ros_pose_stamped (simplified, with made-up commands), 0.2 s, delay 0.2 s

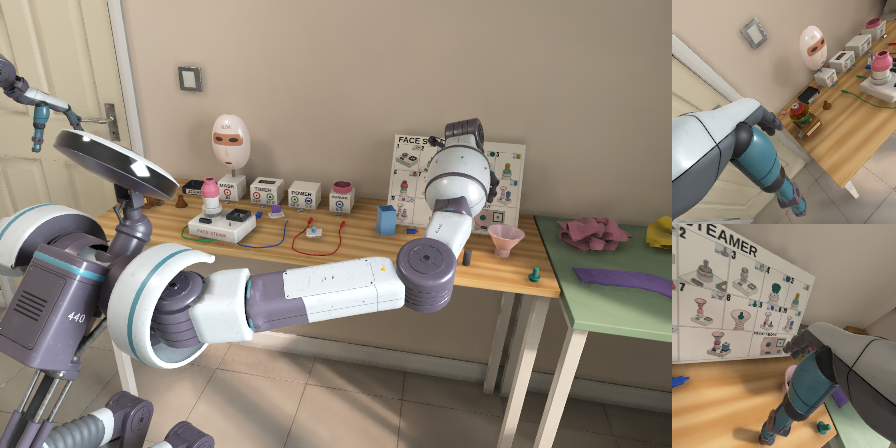R 916 -580 161, 1 0 -100, 93 -36 1, 119, tips 21 -14 151, 34 130 154, 9 130 155. L 447 556 275, 0 0 -100, -100 0 0, 119, tips 21 14 152, 30 -130 154, 6 -130 154. Base. Camera -417 -834 722, 79 41 -44, 47 -88 3
right_pose: {position: {x: 0.9161, y: -0.5802, z: 0.1611}, orientation: {x: 0.826, y: 0.564, z: 0.005, w: 0.005}}
right_gripper: {position: 0.1190}
right_thumb: {thumb_x: 0.0209, thumb_y: -0.0142, thumb_z: 0.1513}
right_index: {index_x: 0.0341, index_y: 0.1297, index_z: 0.1537}
right_middle: {middle_x: 0.0092, middle_y: 0.1303, middle_z: 0.1547}
left_pose: {position: {x: 0.4466, y: 0.5561, z: 0.2751}, orientation: {x: -0.707, y: 0.707, z: 0.000, w: 0.000}}
left_gripper: {position: 0.1190}
left_thumb: {thumb_x: 0.0214, thumb_y: 0.0135, thumb_z: 0.1519}
left_index: {index_x: 0.0299, index_y: -0.1296, index_z: 0.1536}
left_middle: {middle_x: 0.0058, middle_y: -0.1301, middle_z: 0.1545}
base: {forward: 0.0000, left: 0.0000, turn_left: 0.000}

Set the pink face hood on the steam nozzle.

right_pose: {position: {x: 0.9480, y: -0.6653, z: 0.1294}, orientation: {x: 0.858, y: 0.514, z: 0.002, w: 0.010}}
right_thumb: {thumb_x: 0.0211, thumb_y: -0.0143, thumb_z: 0.1513}
right_index: {index_x: 0.0340, index_y: 0.1293, index_z: 0.1538}
right_middle: {middle_x: 0.0092, middle_y: 0.1298, middle_z: 0.1543}
left_pose: {position: {x: 0.4468, y: 0.5561, z: 0.2750}, orientation: {x: -0.707, y: 0.707, z: 0.000, w: 0.000}}
base: {forward: 0.0000, left: -0.0002, turn_left: 0.000}
